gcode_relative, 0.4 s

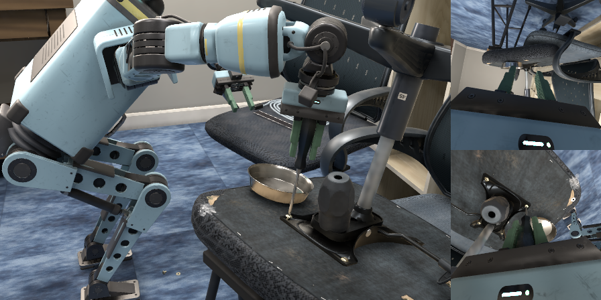R 365 -726 812, -11 2 -99, -91 40 10, 26. L 419 -227 707, 4 -87 -50, 100 5 0, 40. Camera -22 -1484 1227, 27 86 -44, 96 -29 1

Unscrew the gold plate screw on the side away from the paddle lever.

T1 G91 G1 X3.9 Y-1.0 Z-0.3 A3.5 B-4.3 C47.7 S0.0
